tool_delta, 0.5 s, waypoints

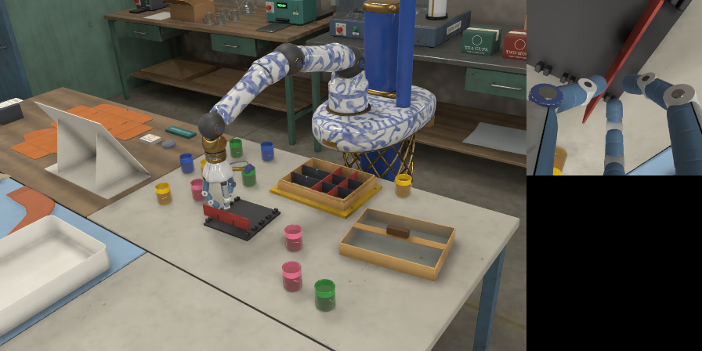R -185 809 1350, 1 100 1, -59 1 -80, 20, tips 0 -17 146, 16 9 146, -16 9 147. Base. Camera 887, -4 47 88, 100 8 0

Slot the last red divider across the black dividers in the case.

R499501513498500500497t500502500i498499500m503498499 B500500500
